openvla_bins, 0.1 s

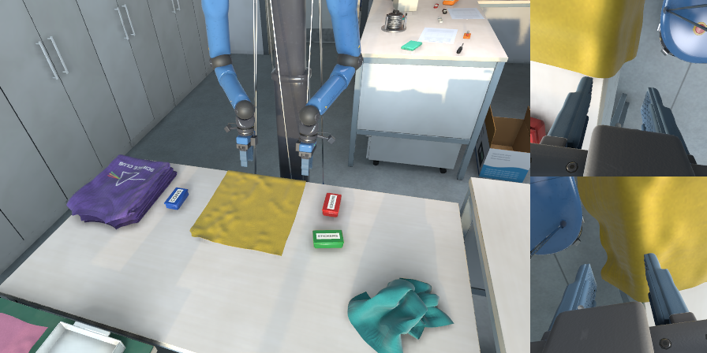R -77 -67 1474, 2 89 46, -33 44 -84, 50. L 168 -30 1397, 2 89 46, 33 -44 83, 50. Base. Camera 1713, -8 -77 -63

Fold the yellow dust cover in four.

127 123 127 130 127 129 135 130 124 126 129 128 125 136 128 128 128
